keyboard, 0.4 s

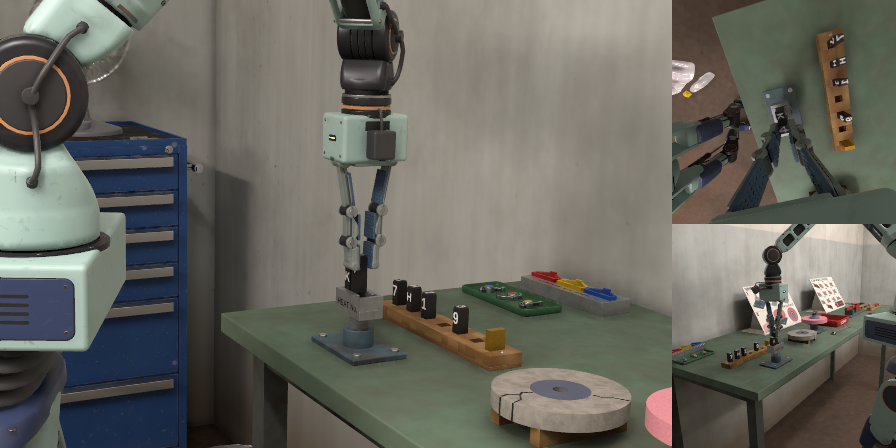R 42 304 1398, 0 100 -1, 88 0 48, 15. Base. Camera 1287, 1 19 98, 100 -3 0

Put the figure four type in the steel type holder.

> a1 f9 w2 x15
